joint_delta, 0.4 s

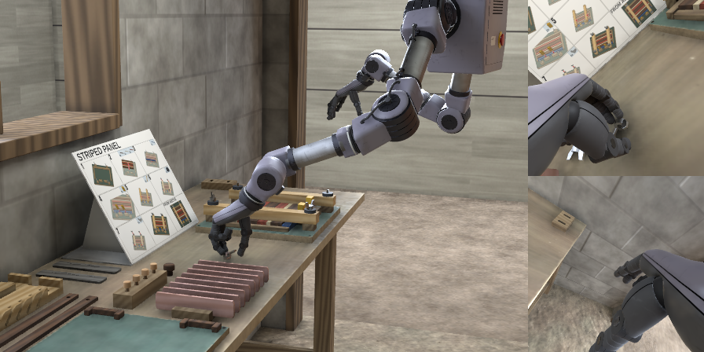R joints 6 20 122 17 -90 10, 480 -339 237, 0 0 -100, 100 0 0, 96, tips 15 -12 123, 26 105 124, 5 106 125, -16 106 122, -40 102 103. L joints -11 50 74 66 -33 -19, 384 622 27, 0 0 -100, -100 -4 0, 30, tips 15 -24 124, 22 -69 126, 5 -70 126, -11 -40 66, -27 -38 60. Torso joints 582. Base. Camera -558 2257 597, 45 -87 -20, -89 -46 1

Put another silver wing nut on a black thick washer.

R500501500501500500500t500500500i500500500r500500500 L534483473493482479501t499500500i500500500m500500500r500500500l500500500 B500500500
